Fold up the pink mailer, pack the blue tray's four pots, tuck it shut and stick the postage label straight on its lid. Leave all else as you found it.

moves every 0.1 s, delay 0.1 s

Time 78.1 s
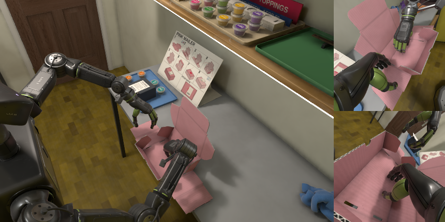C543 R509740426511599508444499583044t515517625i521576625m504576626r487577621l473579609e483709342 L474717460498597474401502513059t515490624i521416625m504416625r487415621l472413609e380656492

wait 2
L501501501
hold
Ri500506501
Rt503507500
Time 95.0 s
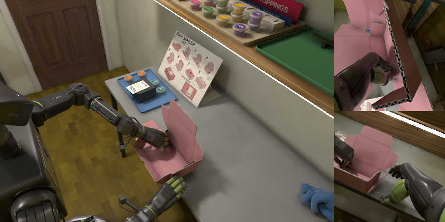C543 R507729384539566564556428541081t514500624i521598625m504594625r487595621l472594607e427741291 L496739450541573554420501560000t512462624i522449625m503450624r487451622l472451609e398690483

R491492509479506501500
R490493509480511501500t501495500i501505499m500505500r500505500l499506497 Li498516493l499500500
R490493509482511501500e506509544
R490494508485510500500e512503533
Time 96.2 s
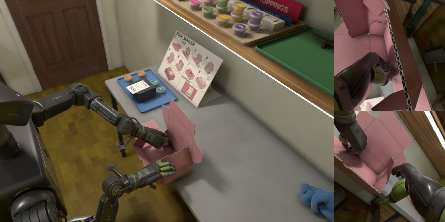C543 R497725394556581519564443552082t516499625i518597625m504595625r487596621l472594607e436745314 L496739450541574554420501560000t511462624i519449625m503450625r487451622l471451609e398690483

R497507510501501497500t499512500i503489500m500488500r500488500l500490502
R499505506499498497500t500501500i502488500m500490500r500494500
R500504505499497497500t501498500i502487501m500495500r500495500l500495500
R500503504499498498500t501505500i502496501m501500500l500500499
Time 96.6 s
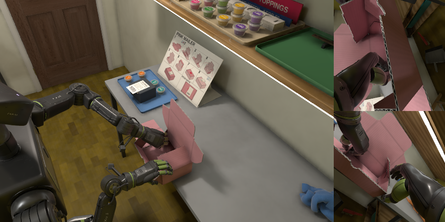C543 R496726396561577520561439551066t514505624i519591625m504582625r487585621l472584609e435745313 L496739450541574554420501560000t511462624i519449625m503450625r487451622l471451609e398690483

R500504504499498498500t502519499i502492501m500498499l500501500
R501504505499497497500t502530496i502487500m500495499
R501503505499497497500t503529495i502484500m500494499
R501503505499498498500t504521495i502483499m500493499r500499500l500499500
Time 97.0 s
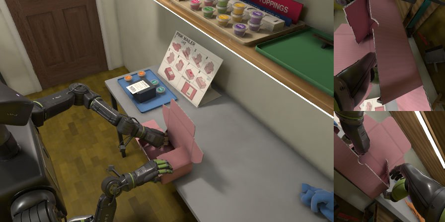C543 R497726397564574521557436552044t513524623i519587625m504579624r487583621l472585609e435745312 L496739450541574554420501560000t511462624i519449625m503450625r487451622l471451609e398690483

R500503505499498498500t502508499i502486499m500493500r500491500l500492500
R501503505499498498500t502501500i502490499r500490500l500490500
R502503505499498497500t501495502i502495500m500498501r500492500
R503504505499498497500r500496500 L499508500
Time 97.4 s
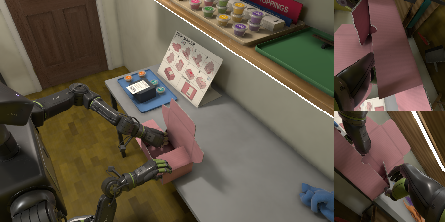C543 R497726398567571522553434553032t514528622i519579625m504572624r487574622l472576609e435745311 L496739450541574554420501560000t511462624i519449625m503450625r487451622l471451609e398690483

R503505505499498498500t502497501i501499500m500501500
R503504505499498498500t501497500m500501500
R503504504499498497500t501497500i501500500
R503504504499497497500m500501500
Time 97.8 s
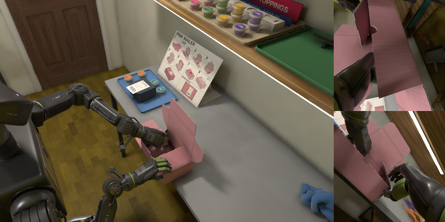C543 R498726399570568523549431554038t514522624i519579625m504573625r488572622l472574609e435745310 L496739450541574554420501560000t511462624i519449625m503450624r487451622l471451609e398690483

R502507504496497500500t501498500m500502500r500502500l500501500
R502510504494496503500t501497500m500504500r500505500l500504500 Lt508472488r501504498
R502512504492496504500t501495501m500505501r500506500l500506500
R502512503492496504500r500505500
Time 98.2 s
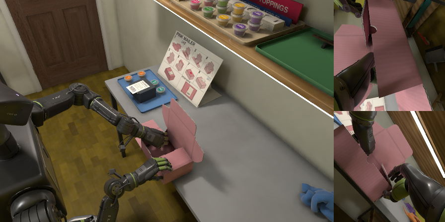C543 R498727401569569522546434560044t515518624i519580625m504576625r487575622l472577609e438744309 L496739450541574554420501560000t511462624i519449625m503450624r487451622l471451609e398690483

Ri502497500
R501506501497499502500
Ri502496500m500499500
R501505501
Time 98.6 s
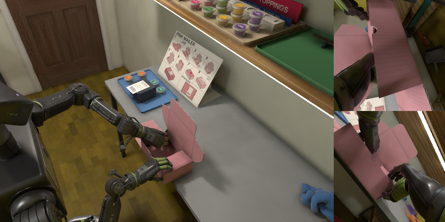C543 R498729401567571520546439565050t515515625i521581625m504579626r487579622l472580609e441743309 L496739450541574554420501560000t511462624i519449625m503450624r487451622l471451609e398690483

Ri501495501
hold
Ri501495500m501498500
hold
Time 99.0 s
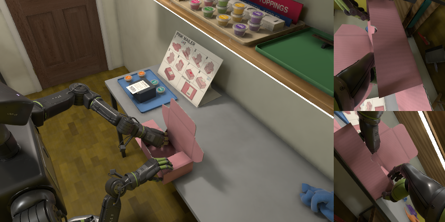C543 R498729401567571520546439565049t515515625i521579626m504579626r487579622l472580609e441743309 L496739450541574554420501560000t511462624i519449625m503450624r487451622l471451609e398690483

Ri501495499m501498499
Rt500499499i501497499m500500499r500501500l500502500
R502504499496497502500t500497500i501500500m500503500r500504500l500504500
R503504498490493503500i501500500m500503500
R504503497485491504500
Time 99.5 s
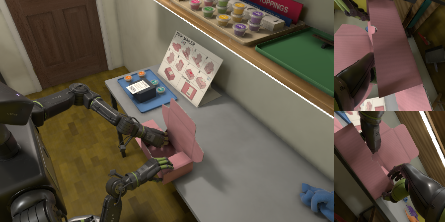C543 R498729401566573520544442568052t515513624i521581625m504581625r487581622l472584609e442743309 L496739450541574554420501560000t511462624i519449625m503450624r487451622l471451609e398690483

R504503496484491505500t500499500i500499500 Lt508472487i500516493m501506497r501503499
R504503496486490504500t500496500i500502500m500503500r500503500l501503500
R504504496489489502500i500502500m500503500
R505504496491489501500i501502500m500503500
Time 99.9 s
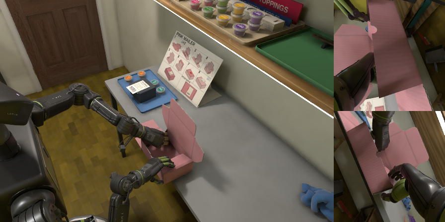C543 R499729399560579514533460586060t515509625i521585625m504585625r487585622l473587609e457736305 L496739450541574554420501560000t512461624i519449626m504450625r487451622l471451609e398690483

R506504496492490500500t500499500
R506504496493490500500
R506504496493489500500t500501500i500499501m500501501r500499500
R507503497493487499500t500505500m500500501r500495500l500496500
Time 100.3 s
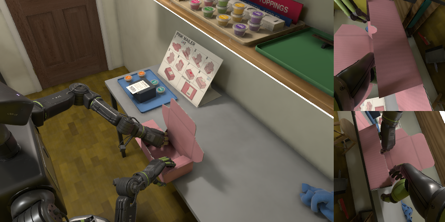C543 R501730398559579515518469593063t515508625i522587625m504587625r487585622l473587609e464730299 L496739450541574554420501560000t512461624i519449626m504450625r487451622l471451609e398690483

R507503498494484498500i499499500
R508504499495481497500t500504500i500501500r500495500l500497500
R509504501495479496500t500505500r500496500l500496500
R509503502497480496500t500511500r500488500l500490500
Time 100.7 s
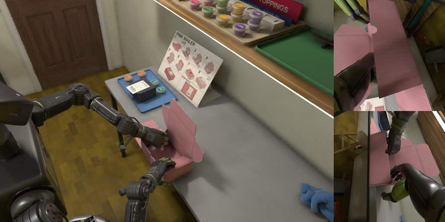C543 R504731398557578526490476596059t515514625i521590625m504587626r487579622l473582610e472719291 L496739450541574554420501560000t512461624i519449626m504450625r487451622l471451609e398690483

R508502502499484497500t500510500i500499500l500490500
R507502502500488498500t500499499r500507500l500506500
R507502502501490498500t500501499i500496500m500498499
R506502502502492499500
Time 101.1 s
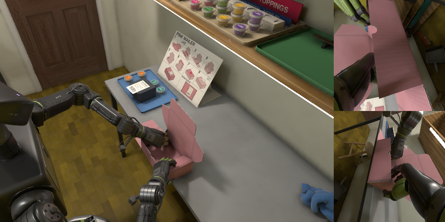C543 R506731399555576536471477593053t515520624i520590625m504587626r487577622l473580610e476713288 L496739450541574554420501560000t512461624i519449626m504450625r487451622l471451609e398690483

R506502503502492499500t500504500i500494501m500496500r500501500l500500499
R508501504501493498500t500503500i500494500
R510500505498494497500t500503500m500497500l500498500
R512500507495495496500t500503500i500494500m500497500r500499500l500498500
